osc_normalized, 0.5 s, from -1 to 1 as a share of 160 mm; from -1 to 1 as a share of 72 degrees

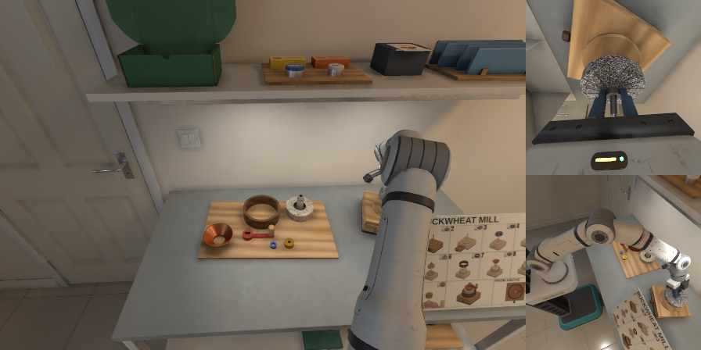R 687 -395 172, 9 -48 -87, 98 19 0, 26. Base. Camera 11 147 784, 79 -3 -61, -3 -100 0

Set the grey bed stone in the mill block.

[0.001, -0.001, -0.293, 0.000, 0.000, 0.000, 1.00, 0.000, 0.000, 0.000]
